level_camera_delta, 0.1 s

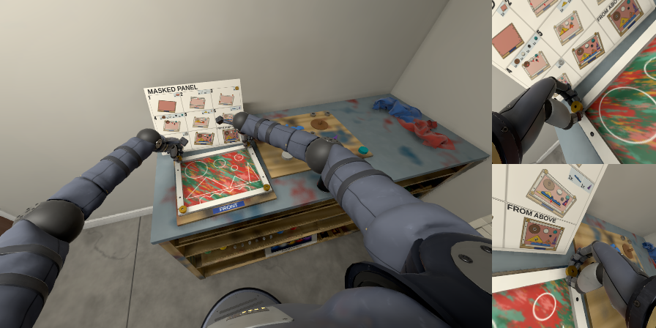R 6 580 636, 0 100 -1, 32 1 95, 18, tips 14 30 124, 24 63 125, 6 64 125, -10 40 60, -21 40 54. L -301 580 542, 0 100 -1, 2 -1 -100, 18, tips 16 -31 124, 24 -64 125, 6 -63 125, -10 -40 59, -21 -40 53. Base. Head -17 49. Camera 1499, 0 75 66, 100 0 0

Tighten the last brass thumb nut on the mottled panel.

R500499501500534499485t503517494i499494498m499491496r500501498l500501498 L500500500501535500485t499488496i499507498m500506498r500499498l500499498 B500500500 E499500
